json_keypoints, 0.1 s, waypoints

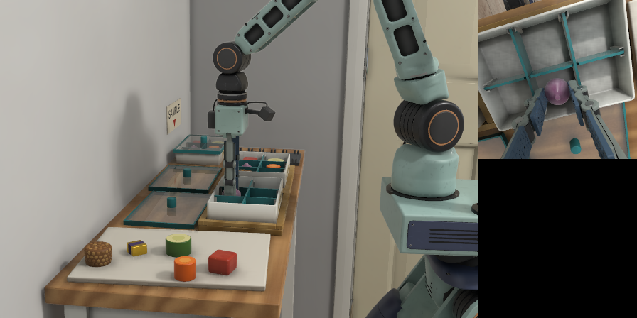R 437 -30 67, -1 0 -100, 6 100 0, 36. Base. Camera 333 1313 459, 6 -97 -24, -100 -7 1
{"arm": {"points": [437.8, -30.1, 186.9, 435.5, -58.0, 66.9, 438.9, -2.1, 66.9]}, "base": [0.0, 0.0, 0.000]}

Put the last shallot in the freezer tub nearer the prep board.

{"arm": {"points": [437.9, -30.1, 182.7, 434.8, -59.8, 62.7, 439.1, 0.2, 62.7]}, "base": [0.0, -0.2, 0.000]}
